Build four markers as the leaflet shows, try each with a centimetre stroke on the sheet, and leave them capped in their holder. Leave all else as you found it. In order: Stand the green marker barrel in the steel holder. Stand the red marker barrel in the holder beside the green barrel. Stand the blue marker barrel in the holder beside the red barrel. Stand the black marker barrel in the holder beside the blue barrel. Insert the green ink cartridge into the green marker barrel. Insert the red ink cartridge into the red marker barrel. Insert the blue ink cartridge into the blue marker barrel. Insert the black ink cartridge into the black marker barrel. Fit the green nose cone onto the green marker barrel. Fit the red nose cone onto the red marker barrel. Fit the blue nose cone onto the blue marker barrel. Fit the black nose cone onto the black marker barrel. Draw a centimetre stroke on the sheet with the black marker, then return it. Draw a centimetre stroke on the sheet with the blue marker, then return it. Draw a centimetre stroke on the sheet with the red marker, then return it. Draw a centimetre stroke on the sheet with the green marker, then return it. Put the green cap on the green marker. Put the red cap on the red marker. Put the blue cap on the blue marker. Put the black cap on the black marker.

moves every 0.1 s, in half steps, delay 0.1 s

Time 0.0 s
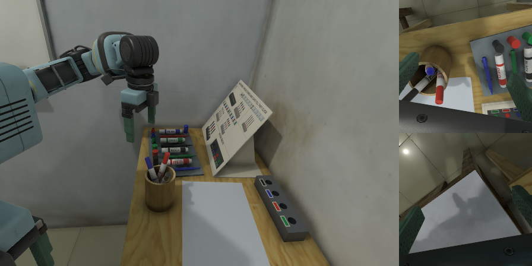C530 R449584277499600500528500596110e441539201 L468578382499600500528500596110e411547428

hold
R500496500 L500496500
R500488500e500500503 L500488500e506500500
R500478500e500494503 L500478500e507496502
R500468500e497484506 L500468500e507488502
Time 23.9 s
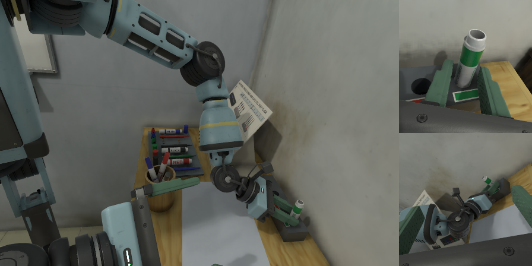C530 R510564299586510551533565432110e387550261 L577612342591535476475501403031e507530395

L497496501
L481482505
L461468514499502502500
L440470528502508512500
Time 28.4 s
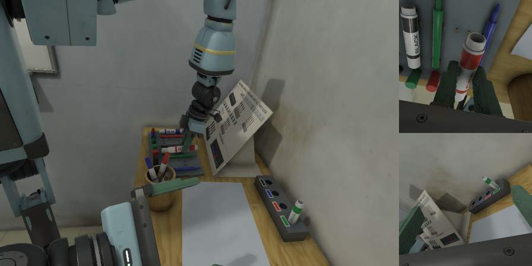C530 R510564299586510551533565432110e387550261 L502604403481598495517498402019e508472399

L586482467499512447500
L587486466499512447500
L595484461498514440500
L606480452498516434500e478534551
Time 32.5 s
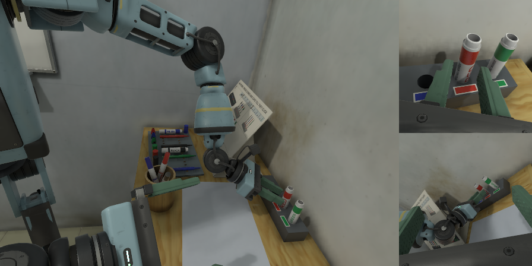C530 R510564299586510551533565432110e387550261 L568606358590538478476499403031e507515407

L413474580495474541500
L404476591494470550500
L401478592493466551500e482388527
L399478593495466552500e474390524
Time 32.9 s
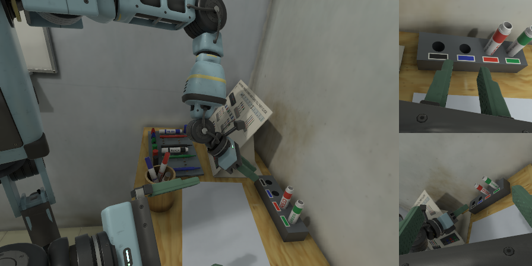C530 R510564299586510551533565432110e387550261 L552601373579560491494492400031e505498412

L399478592495466552500e468394519
L398480595494468554500
L398482595494470554500
L400482596495474552500
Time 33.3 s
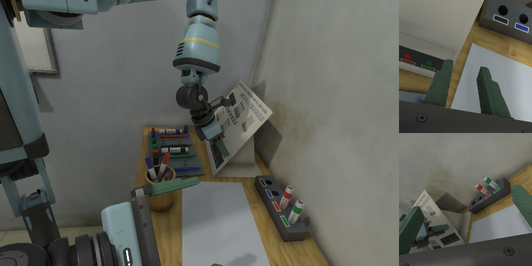C530 R510564299586510551533565432110e387550261 L530596393552586504522491403031e499476416

L401486599497478553500
L405494603497482551500
L410500607496488549500
L417510610497496547500
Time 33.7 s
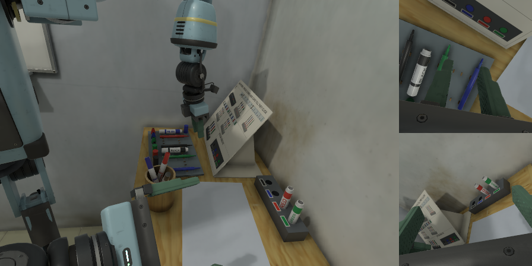C530 R510564299586510551533565432110e387550261 L508593414516598508540501408031e495462413

L427520614498506545500
L437530616497514542500
L443536617496518540500
L451542607498520536500
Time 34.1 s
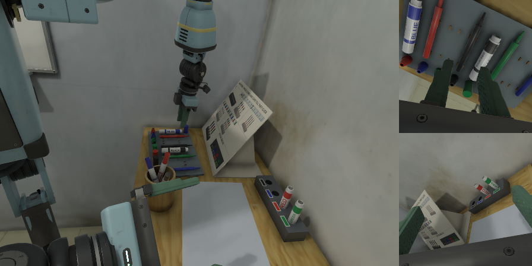C530 R510564299586510551533565432110e387550261 L492597438483598505535511407031e497468414

L460548592499516528500
L473550567499510517500
L486548542
L495536522501502503500
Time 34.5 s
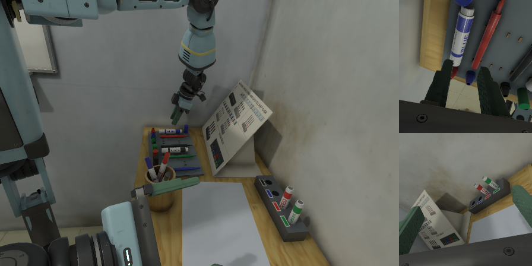C530 R510564299586510551533565432110e387550261 L484606458464593506522514403031e500487418

hold
L499502502
hold
hold
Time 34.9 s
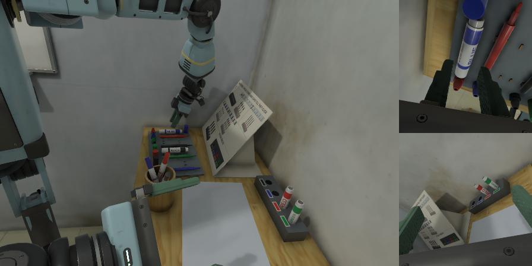C530 R510564299586510551533565432110e387550261 L483611461463593506521515403031e501493418

hold
L499518502
L498534506
L498538504498500499500
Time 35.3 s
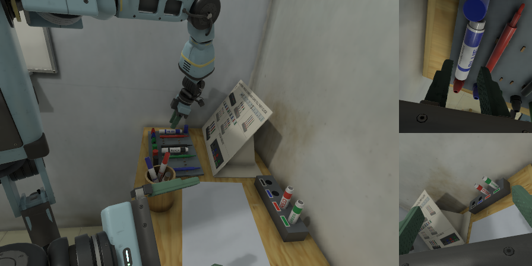C530 R510564299586510551533565432110e387550261 L483613461463593506521515403031e501495418

L500534504
L498526504
L498520504
L501512503
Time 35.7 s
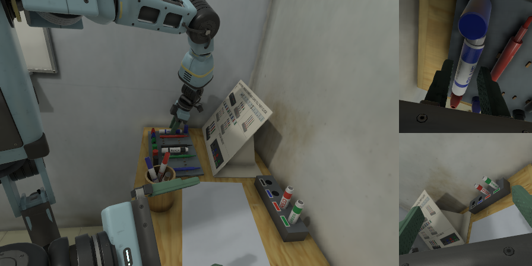C530 R510564299586510551533565432110e387550261 L483620462463593506521514403031e502505416

L500508500500500500469
hold
hold
hold
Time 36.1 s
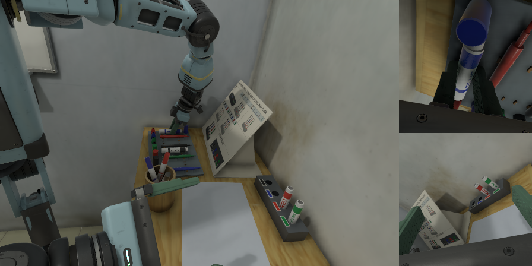C530 R510564299586510551533565432110e387550261 L483621462463593506521514403020e502506416

L500496500
L502474494
L504450486
L507432479502502496500e495410507
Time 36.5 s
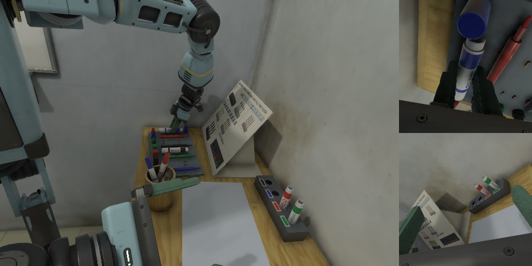C530 R511564299586510551533565432110e387550261 L483616461463593506521514403020e502499417

L512426468499504493500
L530430452497510481500
L545440432496514470500
L558446416494520458500
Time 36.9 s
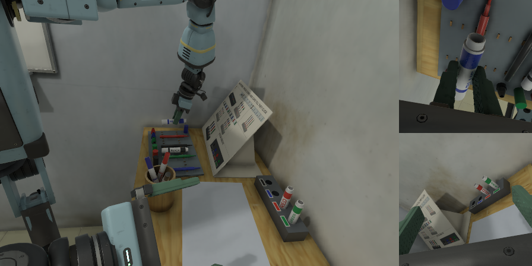C530 R510564299586510551533565432110e387550261 L489601450477597507516511402020e498477417

L569448406493524447500
L574450399490526441500
L573450397490528441500
L576452395492526442500
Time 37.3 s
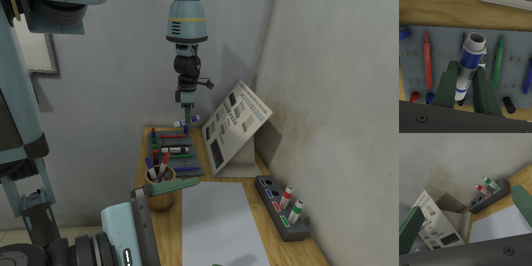C530 R510564299586510551533565432110e387550261 L502592432513599503501503400020e485462424

L580454395494522443500
L586462398493518445500
L589472399495514446500
L592484403495508450500e511586529
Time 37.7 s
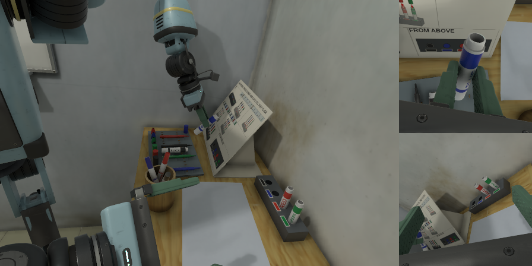C530 R510564299586510551533565432110e387550261 L520583410552585494486502401020e469464435

L596492404496502455500e541596511
L600504410496494459500e571598487
L601516417497488462500e593594462
L602528424497484466500
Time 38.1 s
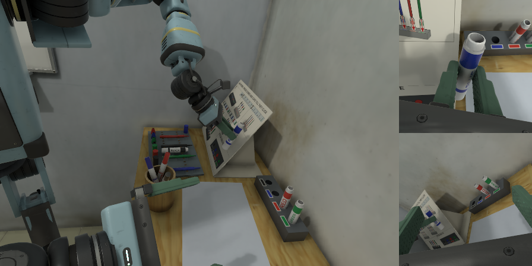C530 R510564299586510551533565432110e387550261 L541582390577564493488504401020e477483438

L602534431497480471500
L601536433497478471500
L596540435499478473500
L579542447498482480500
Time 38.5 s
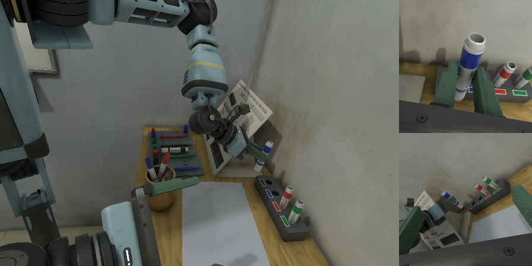C530 R510564299586510551533565432110e387550261 L563589375590544504503503400020e500500420

L558544462498486484500e547550407
L533546479500492491500
L512546492499496497500
L505528498
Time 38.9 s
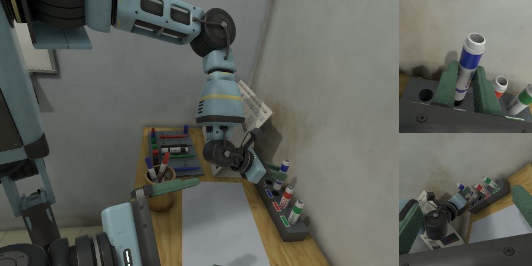C530 R510564299586510551533565432110e387550260 L574598368593535511511501401020e511511399

hold
hold
hold
hold
L499508502
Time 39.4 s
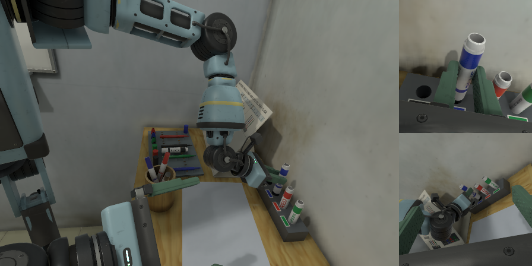C530 R510564299586510551533565432110e387550260 L574600367593535511512501401020e512513396

L499514502500498500500
L500514500
L500512500
L500512500
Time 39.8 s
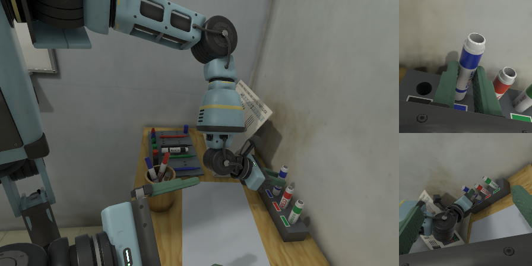C530 R510564299586510551533565432110e387550260 L574603368593535512513501401020e513515394

L500516500
L500524500
L500530500
L500530500
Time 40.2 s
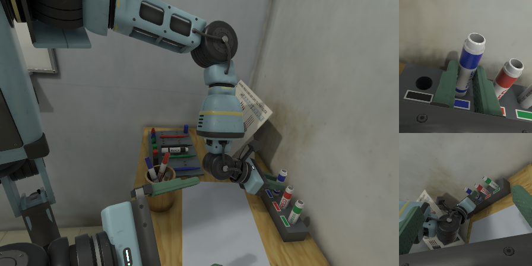C530 R510564299586510551533565432110e387550260 L574607368593535512513501401020e513517392

L500524500
L498514499
hold
hold
